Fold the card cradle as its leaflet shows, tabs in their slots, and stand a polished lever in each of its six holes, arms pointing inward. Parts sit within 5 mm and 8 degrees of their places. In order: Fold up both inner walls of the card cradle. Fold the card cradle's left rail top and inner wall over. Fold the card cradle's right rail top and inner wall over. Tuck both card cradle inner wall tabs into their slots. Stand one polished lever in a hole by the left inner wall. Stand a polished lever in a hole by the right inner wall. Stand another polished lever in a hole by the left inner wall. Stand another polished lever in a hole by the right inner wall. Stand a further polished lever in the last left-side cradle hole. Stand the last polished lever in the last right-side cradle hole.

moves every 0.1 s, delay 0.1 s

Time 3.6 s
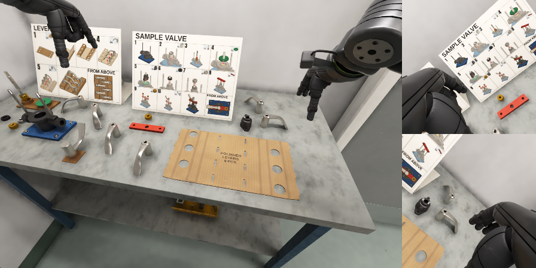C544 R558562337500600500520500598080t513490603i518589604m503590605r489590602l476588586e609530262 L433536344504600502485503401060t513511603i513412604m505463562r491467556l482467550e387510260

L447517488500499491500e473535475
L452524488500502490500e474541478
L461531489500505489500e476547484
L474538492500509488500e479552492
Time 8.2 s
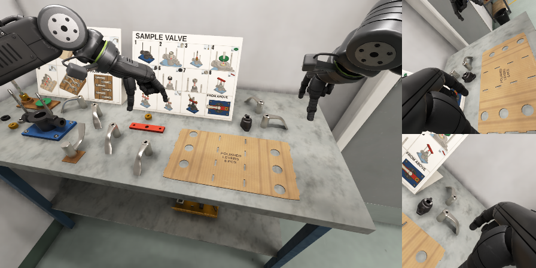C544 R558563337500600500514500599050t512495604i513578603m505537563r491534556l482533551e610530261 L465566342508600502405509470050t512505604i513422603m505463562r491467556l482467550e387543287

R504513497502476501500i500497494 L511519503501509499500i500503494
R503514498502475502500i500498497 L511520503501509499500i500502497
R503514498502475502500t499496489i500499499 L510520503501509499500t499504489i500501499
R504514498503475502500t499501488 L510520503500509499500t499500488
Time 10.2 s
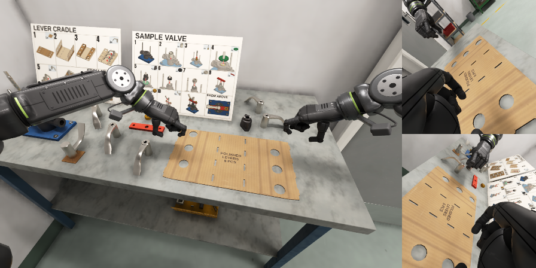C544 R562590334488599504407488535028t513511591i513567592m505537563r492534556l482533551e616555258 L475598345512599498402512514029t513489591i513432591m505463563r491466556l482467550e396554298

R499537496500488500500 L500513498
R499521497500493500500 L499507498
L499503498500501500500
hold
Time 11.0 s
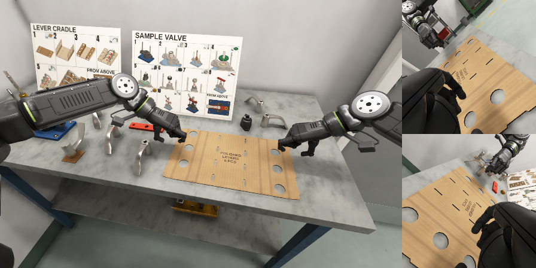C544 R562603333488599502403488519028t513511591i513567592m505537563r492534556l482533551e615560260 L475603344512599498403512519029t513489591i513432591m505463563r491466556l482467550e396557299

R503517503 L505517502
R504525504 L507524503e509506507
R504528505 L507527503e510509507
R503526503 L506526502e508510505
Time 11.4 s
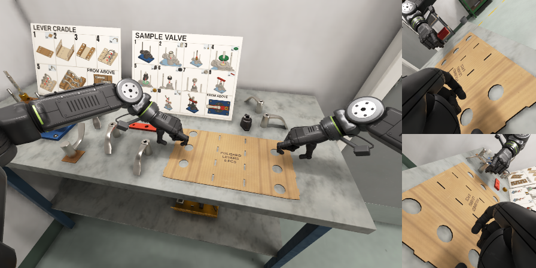C544 R563608335488599502403488519028t513511591i513567592m505537563r492534556l482533551e614562261 L476608345512599497403512519029t513489591i513432591m505463563r491466556l482467550e398558300

R501523501 L504523500e506511503
R499519499 L502519499e505509503
R499515499 L501515499e503507501
Le502504501
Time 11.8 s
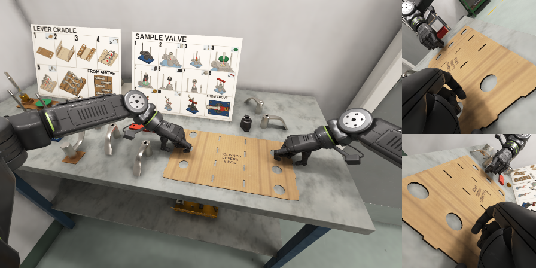C544 R564617335488599502403488519028t513511591i513567592m505537563r492534556l482533551e613566262 L478617346512599497403512519029t513489591i513432591m505463563r491466556l482467550e400562301

R500505499 L500504499
hold
hold
R500502500500499500500 Lt501500500
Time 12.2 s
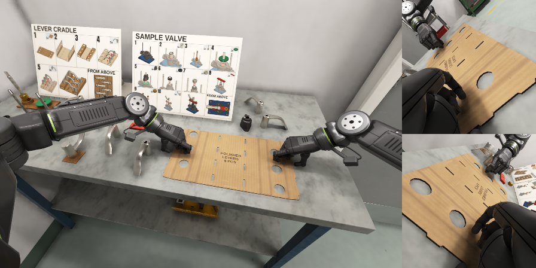C544 R564618336488599502403488519028t512511590i513567592m505537563r492534556l482533551e612567263 L478618346512599498403512519029t512489591i513432591m505463563r491466556l482467550e400562302

hold
hold
R497501500 L503501498
R494500500 L506500498
R491500500 L508500498
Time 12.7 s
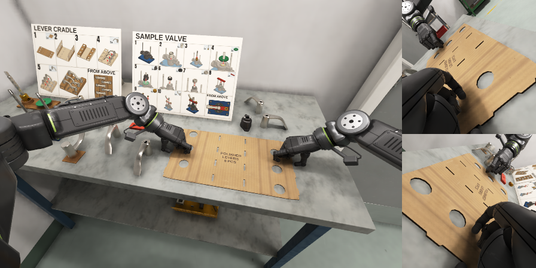C544 R564618336488599502402488519028t513511590i513567592m505537563r492534556l482533551e612567263 L478618346512599498403512519028t513489591i513432591m505463563r491466556l482467550e401562302

R491500501500500500500 L509500498500500500500
R492499500499500497500 L508499497501500503500
R493498500498500493500 L507498497502500507500
R494497500498500488500 L506496497502500512500
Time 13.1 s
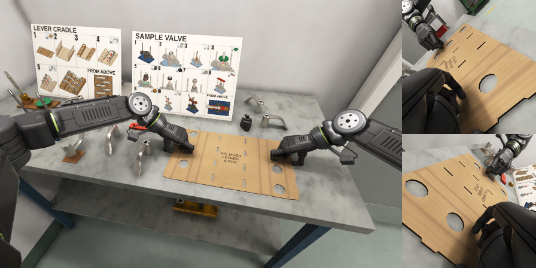C544 R562618336489599502402489519030t513509591i513567592m505537563r492534556l482533551e612567264 L480617346511599498402511519030t513490591i513432591m505463563r491466556l482467550e402562303

R495495500498500486500t500503499 L504494498503500514500t500497499
R496493499498500489500 L503492499
R496491499499500495500t500505498 L503491498501500505500t499495498
R497491499501500502500 L502491498500500498500t498495499i500503500m500500499
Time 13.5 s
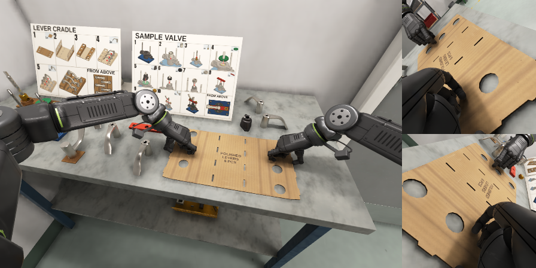C544 R561617336502600500402502519031t514508592i513567592m505537563r492534556l482533551e610563266 L480616345498600501402498519032t515492592i513432591m505463563r491466556l482467550e404558304

R497490499502500508500t499506497 L502491498499500492500t499492499i501507499m500500497r500500498l500500498
R497490499502500512500 L502491499498500488500t499488498i501510498
R497490499502500513500t499506497 L502490499497500487500t498496498i499497500m500500501r500501500l500500501e495507496
R496490499502499513500 L503490498497500487500i499493501r500500501e496505497
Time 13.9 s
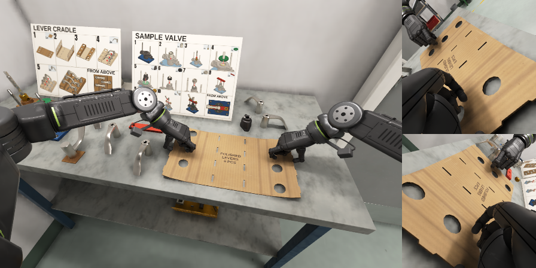C544 R561614336497600501402497519030t513509592i513567592m505537563r492534556l482533551e611563265 L481614345503600500402503519028t515492592i514439590m505463560r492466554l482467548e403559304

R496490499503500511500t499506496 L504490498498500489500t497495497
R496493499502500508500t499506496 L504492498499500492500t497494496r500500501
Lt497493496
R495498500 Lt497492496
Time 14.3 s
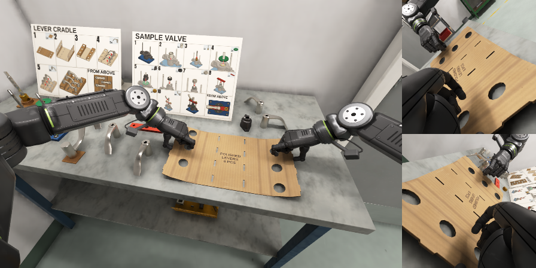C544 R561611336485599503403485519029t513510591i513567592m505537563r492534556l482533551e612565263 L481611345515599497403515518033t514493592i513432591m505463562r492466555l482467550e400560302

Rt499505497 Lt497492496
R495500500 Lt496492495
Lt496492495
R495500500 L505500498t496492495
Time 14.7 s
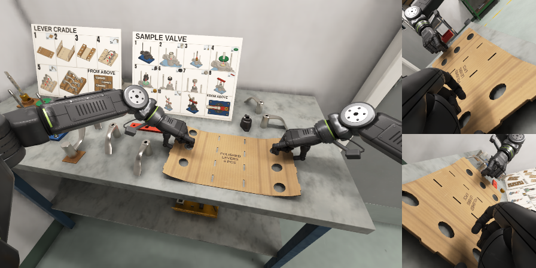C544 R561611336484599503403483519028t513511590i513567592m505537563r492534556l482533551e613566263 L481611346516599497403516518031t514491591i513432591m505463562r492466556l482467550e400560302

R498496499500499501500t500497501 L502497498499500499500t501502500
R497491498500499500500t501495502e499494503 L503492496t502506502
R494489498499500495500e498488505 L506489496501500504500
R491489500498500489500 L509488496502500510500
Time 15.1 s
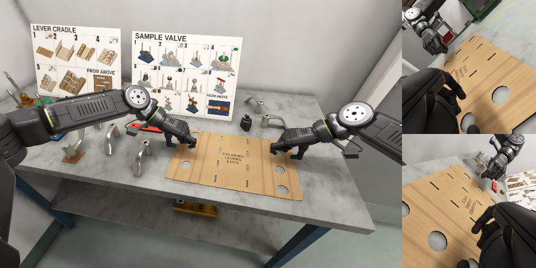C544 R559610336483598503403483518026t513513590i513567592m505537563r492534556l482533551e612565263 L482610345517598496403518518025t512486589i513432591m505463562r492466556l482467550e400560302

R489491501497500484500t500499500 L510491496503500515500
R489493501497500481500 L511492497504500519500
R490495501496500479500 L510495497504500521500
R490496500496500479500 L510495497505500522500
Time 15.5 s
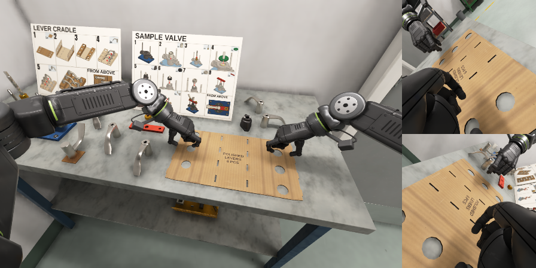C544 R557607336497600500402497519028t513511590i513567592m505537563r492534556l482533551e610560267 L485607344504600499402504519028t513488590i513432591m505463562r492466556l482467550e404555305

R490495501496500478500 L510496497505500522500
R490495501497500479500 L509496497505500521500e530476513
R492496501497500482500e481480518 L508496498504500518500e528479511
R495497500498500488500e485483514 L505496498503500513500
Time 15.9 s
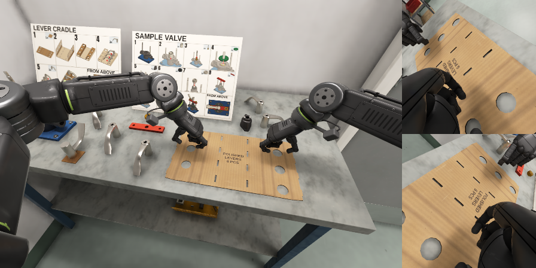C544 R554606337521598496404521518028t513511590i513567592m505537563r492534556l482533551e605554273 L487606343480598504404479519028t513488590i513432591m505463562r492466556l482467550e412548309

R500499499500500496500 L500498499501500505500
R505501497501500503500 L495500500500500497500
R511503496503500511500 L489503501498500489500
R515506496503500517500 L484506502497500484500
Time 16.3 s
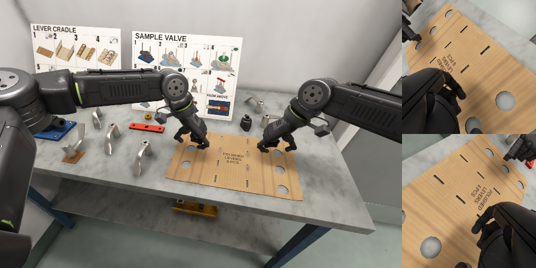C544 R554606337529596494406529518028t513511590i513567592m505537563r492534556l482533551e602550275 L488605343471595506406470518028t513488590i513432591m505463562r492466556l482467550e416545310

R518508495504500520500 L482508502496500480500
R519508496504500521500 L481508503496500479500
R519507496504500521500 L481507503496500478500
R519505496504500522500 L481505503496500478500
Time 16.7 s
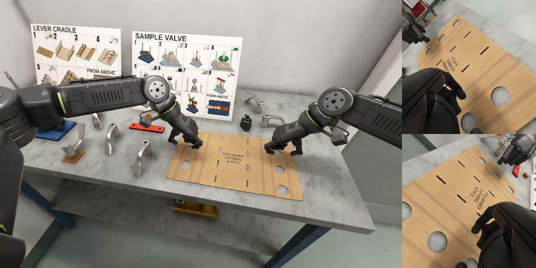C544 R558608336509600498402510518028t513511590i513567592m505537563r492534556l482533551e609556268 L483608344490599502402490519028t513488590i513432591m505463562r492466556l482467550e407552306

R518503496504500522500 L481504503496499478500
R518502496504500522500 L482503502496499478500
R518501496505501522500e508517484 L482502502496500478500
R517501496504501521500 L483501502496500479500
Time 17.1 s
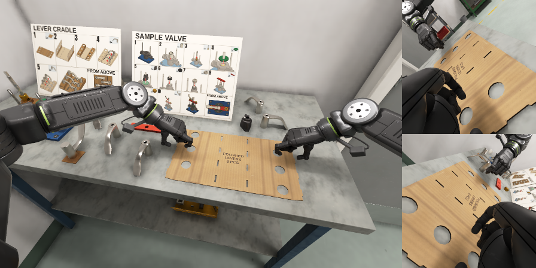C544 R563609335485599502403485518028t513511590i513567592m505537563r492534556l482533551e613563262 L478609345514599497403515519028t513488590i513432591m505463562r492466556l482467550e399560301

R513501496503501515500 L487501502497500485500
hold
hold
hold
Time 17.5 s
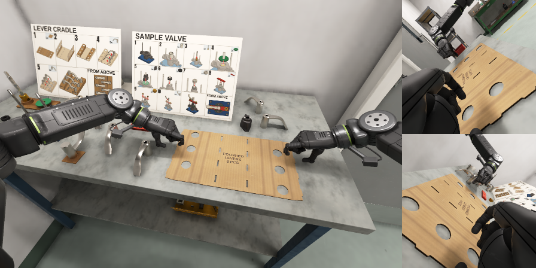C544 R567610334467594506407467518028t513511590i513567592m505537563r492534556l482533551e615567258 L475610346532594494407533518028t513488590i513432591m505463562r492466556l482467550e395565297

hold
R500499499
R500500499500500499500 L501500498500500501500
R497505500499500492500 L508505497501500507500
R495511500497500485500 L515510496503500513500e512490512
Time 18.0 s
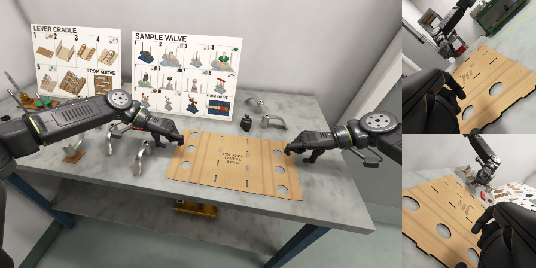C544 R568610334467594506407467518028t513511590i513567592m505537563r492534556l482533551e615568258 L475610346533594494407533518028t513488590i513432591m505463562r492466556l482467550e395565297

R494516500497500483500 L518515496504500516500
R494518500497500485500 L516517496504500516500
R494515500498500489500 L512516497503500512500
R494512500499500493500 L508513497
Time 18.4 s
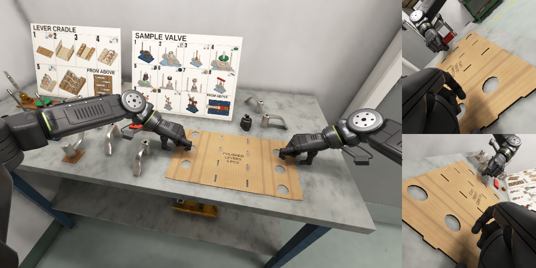C544 R566615335483599503403483519028t513511590i513567592m505537563r492534556l482533551e614566260 L479615345517599497403517519028t513488590i513432591m505463562r492466556l482467550e399562301

R493507500 L507508497501500504500
R492503500 L507504497
R491501500500500499500 L508501497
R492500500500500497500 L508499497500500502500
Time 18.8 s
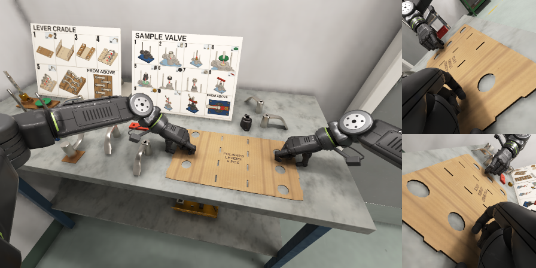C544 R564617335488599502403488519028t513511590i513567592m505537563r492534556l482533551e613566262 L482617345512599498403512519028t513489590i513432591m505463562r492466556l482467550e402561303

R493498500498500492500e495490509 L507498497501500507500
R494496500497500486500e493484513 L506496498503500513500
R495494500497500486500t500503499e493482513 L505494498503500514500
R496492500499500490500t500504499e495487509 L504492499503500511500t500496499
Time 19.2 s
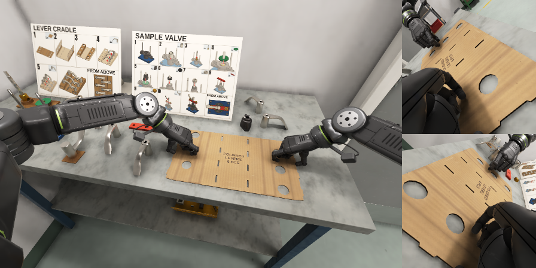C544 R563617335498600500402498519031t513508592i513567592m505537563r492534556l482533551e612563264 L483617344503600499402503519032t514492592i513432591m505463562r492466556l482467550e403560304

R497491499500500498500t499505498 L503490498501500503500t499495498
R497490499501500505500t499506498 L502490498499501495500
R498490499502500511500t499506497 L502490498498501489500t498494497
R497490499503500513500t499507497 L502490499498500487500t497493497
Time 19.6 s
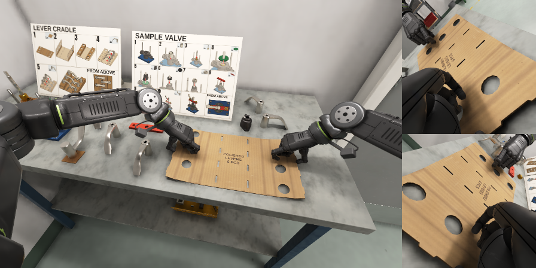C544 R563614335500600500402500519031t513508592i513567592m505537563r492534556l482533551e611560265 L483615344500600500402500519032t515492592i513432591m505463562r492466556l482467550e405557305

R496489499503499514500t499507496 L503489499497500487500
R496489499502499513500 L504489498498500487500t497493496
Rt499508496 L504492498t497492496
R495496500501500505500 Lt497492495
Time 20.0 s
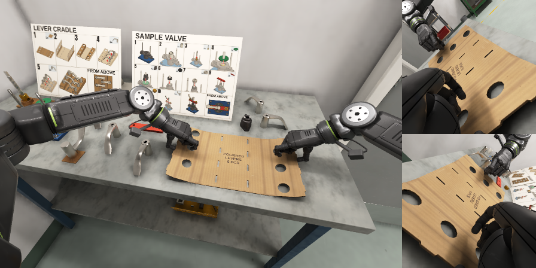C544 R563611336486599503403486519030t513509592i513567592m505537563r492534556l482533551e613563263 L483611345513599498403514518031t514492592i513432591m505463562r492466556l482467550e402559303

Rt499507496 L504498498499501497500t497492495
Rt499507495 Lt497492495
hold
hold
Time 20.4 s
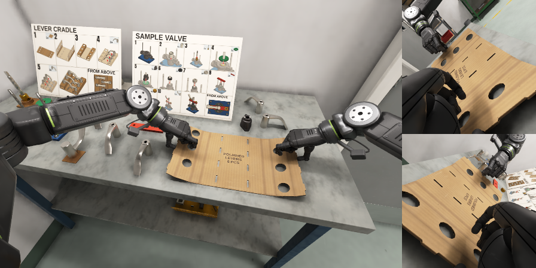C544 R563610336484599503403484519029t513510591i513567592m505537563r492534556l482533551e613563262 L483610345516599497403516519029t514490591i513432591m505463562r492466556l482467550e401560303

Lt496493495
hold
R494501500500499502500 Lt496493495
R494499500500499503500 L507499498499500498500
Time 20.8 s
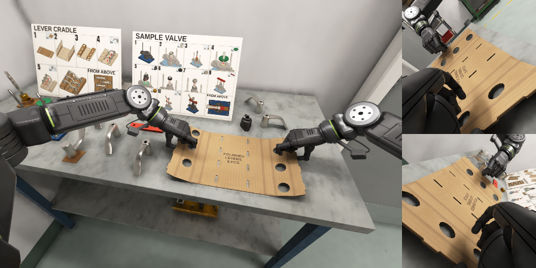C544 R563610336484599504403484519028t513511590i513567592m505537563r492534556l482533551e614563262 L483610345516599497403516518028t514489590i513432591m505463562r492466556l482467550e401560303

R494497500500499504500t498506496 L507498497499500497500
R494496501500499504500 L508496497499500496500
R493496501 L508496496
R492496501 L509496497t496494496
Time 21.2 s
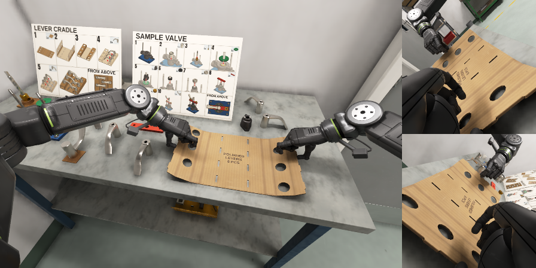C544 R563609336482598504404481519027t513512590i513567592m505537563r492534556l482533551e614564262 L483609345518598497403519518028t513488590i513432591m505463562r492466556l482467550e401560303

R491496501500499501500t498505497 L510496497500500499500
R491496501500499499500 L510496497500500501500
R490497501500499498500 L510497497500501502500t498495497e506492505
Rt499504497e497497505 L509499498500501502500e506494505
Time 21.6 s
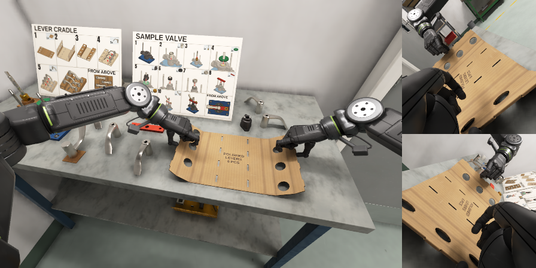C544 R562607336482598504403482518026t513513590i513567592m505537563r492534556l482533551e613563263 L485607344518598497403518517026t512486589i513432591m505463562r492466556l482467550e401560303

Rt499503498 Lt498497498
Lt499498498
Rt499501498 Lt499499498
Rt499501499 Lt499499499
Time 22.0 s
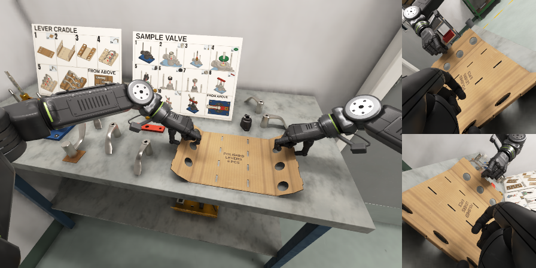C544 R561606337484599504403483518025t513514590i513567592m505537563r492534556l482533551e613562264 L486605344516599498403516517025t512486589i513432591m505463562r492466556l482467550e402557304

Rt499500499 Lt499500499
Lt499500499
hold
Lt499499499
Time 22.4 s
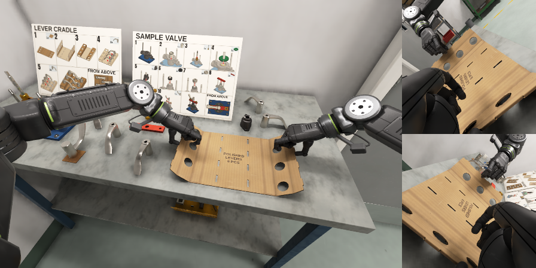C544 R561606337484599504403483518027t513512590i513567592m505537563r492534556l482533551e613561264 L486606344516599498403516517028t512488590i513432591m505463562r492466556l482467550e402557304

Rt499501499
hold
hold
hold
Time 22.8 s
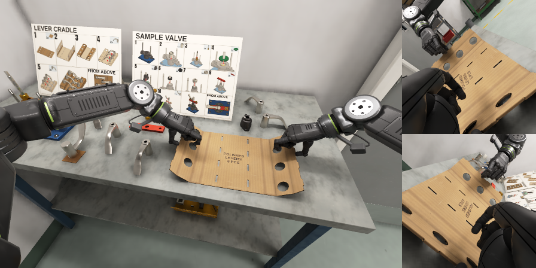C544 R561606336484599504403483518028t513511590i513567592m505537563r492534556l482533551e613561263 L486606344516599498403516517029t512490590i513432591m505463562r492466556l482467550e402557304

R495502500498499494500 L506502498501501506500
R492501501497499486500 L509502497502500513500
R489500501496499481500 L511501496503500519500t500497498
R488500502496500478500 L512501496504500522500
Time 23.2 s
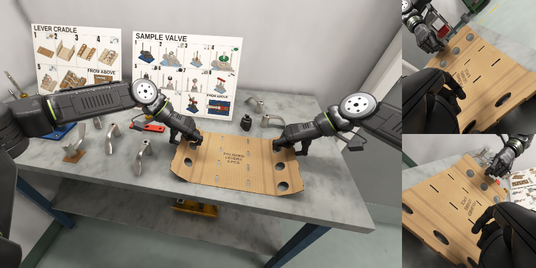C544 R560606336492600501402492518029t513510591i513567592m505537563r492534556l482533551e612560265 L487606344508600499402508518030t512490591i513432591m505463562r492466556l482467550e403556305

R488500502496500478500 L513500496504500522500t500496498
R487499502496500477500 L513500496504501523500
R487499502496500478500t499504498e479479522 L513500496504500522500t500495498e534476514
R488499501497500480500e479479521 L512500497504500520500
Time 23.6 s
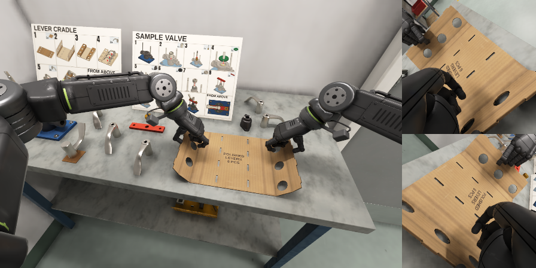C544 R558605337517598497403518518030t513510591i513567592m505537563r492534556l482533551e608554271 L489605343483598503403482518030t512490591i513432591m505463562r492466556l482467550e411549309

R492500501498500486500t498505498e485486514 L509501497t501495498
R496502500499499494500 L505502498501500506500
R504505498500499505500 L496505500499500495500
R512507497502499514500 L488509501497501487500
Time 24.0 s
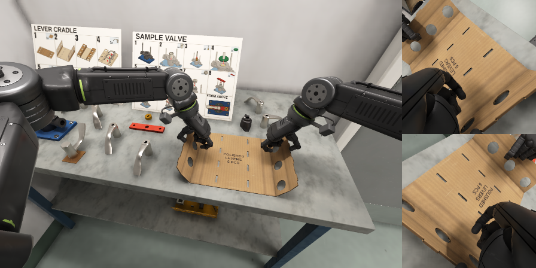C544 R556605337531595495407531517028t513511590i513567592m505537563r492534556l482533551e603549275 L491604343469595506407469516028t512489590i513432591m505463562r492466556l482467550e419543312

R517510496503500520500 L483512502495501480500
R518512496504500523500t499503499 L481513502495500478500t501497499
R519511496504500524500 L482512502495500476500
R519509496504500524500 L482510502496500476500
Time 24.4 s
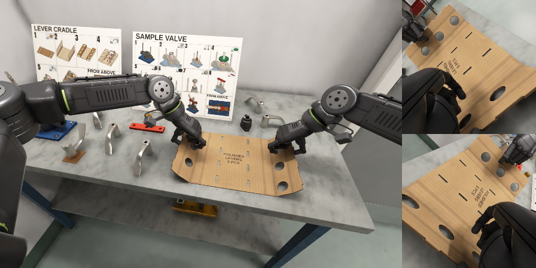C544 R561607336511599498402511518027t512512590i513567592m505537563r492534556l482533551e609554269 L486607344489599502402488518027t513488590i513432591m505463562r492466556l482467550e410549308

R519506496504500524500 L481507502496500476500t501498499
R519503496504500523500t500500499 L481504502496500476500
R519502495505500523500t501497501 L480502502496500476500t500503501
R518502495504501522500e506517487 L481502502496499478500t499503501
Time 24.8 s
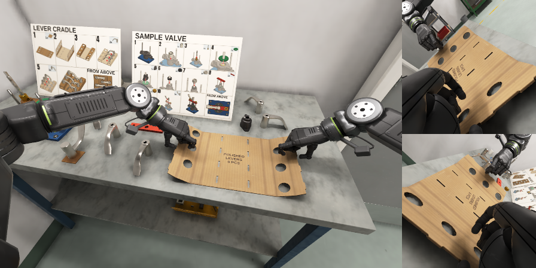C544 R566609335485599502403485517025t512514589i513567592m505537563r492534556l482533551e613562262 L481609344515599497403515518025t514485589i513432591m505463562r492466556l482467550e400558302

R513502497503501516500 L486501502497499484500t499503501
R508501498 L492501501
R503500499501500504500
R501500499
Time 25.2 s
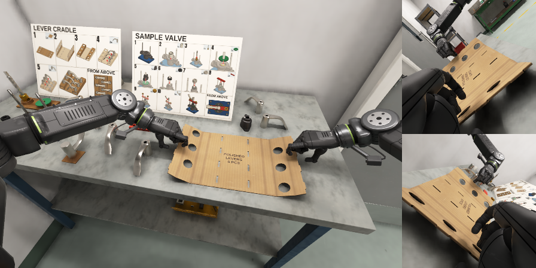C544 R569610334469595505407468517028t513511590i513567592m505537563r492534556l482533551e615566258 L477610345531595494407532517029t513489591i513432591m505463562r492466556l482467550e396564298

hold
hold
R499501499500500499500t501502500i500497499 L501501498t500497500i500503500
R498503500500500498500t502508500i501491500 L503503498501500502500t501491500i501508500
R497504500500500497500t501512500i501488500 L504504498t502488500i502512500
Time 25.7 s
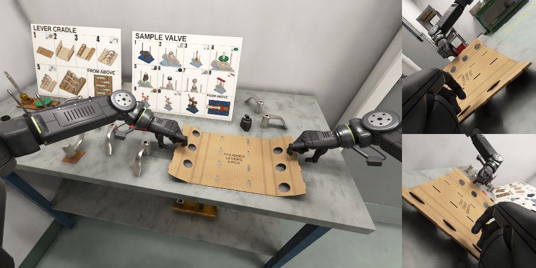C544 R569610334468595506407468517027t513512590i513566592m505537563r492534556l482533551e615567258 L477610345532595494407532517028t513488591i513433591m505463562r492466556l482467550e396564298

R497505501500499497500t501510500i501495500 L504505498501500503500i501508500
R497505501500499497500t500505500i500498500 L504505498500499503500i500505500e504496504
R497505501499499497500t500499499i501494498m500500499r500500499l500500499 L504505498501499504500t499504499i500502499r500500499
R495504501499500495500t500495500i500498500m500500499 L506504498501499505500t500496497i502511495m500500498r500500498l501500498
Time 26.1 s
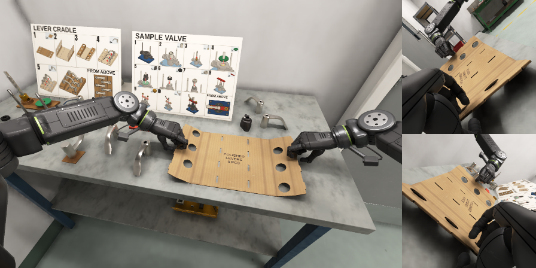C544 R569612335471596505406471516011t514523591i514557592m505537563r492534556l482533551e614567259 L479611344529596495406529517011t515477591i514444591m505463562r492466556l482467550e396564298

R494503500499500493500t500501500i500499500m500499500 L507503497502500507500t500501500i500501500m500501500r500499500l501500500
R492503500499500491500t500503499i500497499m500500501 L508503497502500508500t500498501m500500501r500500501
R492502500499500490500t501513495i502487494m500500498r500500498l501500498 L508503497502500509500t500498500i500500501m500500501r500500501
R493502500498500488500t500501500i500500501m500501500r500500501l501500500 L506502498502500512500t501489495i502510495m500500498r500500498l500500498
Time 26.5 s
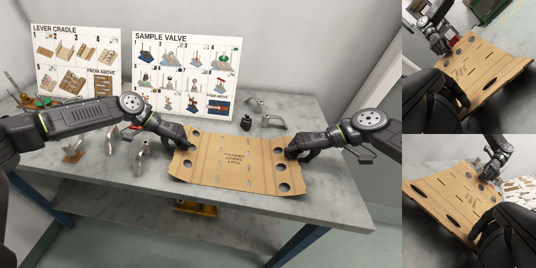C544 R567613335477597504404477516009t514523590i515554591m505536562r492534555l482533550e614566261 L480613344522597496404523517009t514477590i515447591m505464562r492466555l483467550e398562300

R495502500498500486500t500499501i499505502m500500501r500500501 L504502498502500514500t501500500i499499501m499500500r500501500l499500500
R497503499497500484500t500498501i498507503 L502502499503500516500t500502501i499495502m500500501r500500501l500500501
R498502499497500483500t501500501i499506503l500500501 L501503499503500517500t500503502i499493504r500500501
R499503499497500482500i499504502e493486511 L501503499503500518500i499494503
